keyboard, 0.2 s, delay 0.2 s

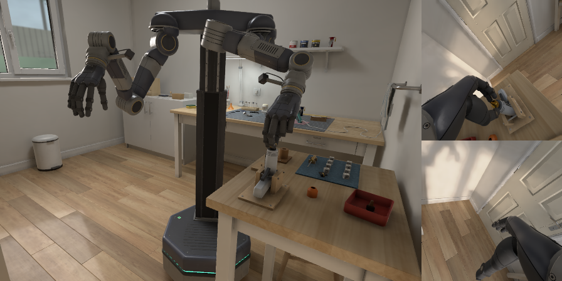R -353 123 721, 0 100 0, -4 0 -100, 96, tips 15 -12 123, 21 106 124, 4 106 125, -13 107 122, -28 104 102. L 183 185 630, 0 100 0, 58 0 81, 20, tips 15 -29 124, 23 -64 125, 7 -64 125, -10 -42 60, -21 -40 54. Base. Camera 335, 1 28 96, 100 -3 0

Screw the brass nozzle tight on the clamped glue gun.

L> q18 middle -1 -1 0 ring 0 0 1 little 0 0 1
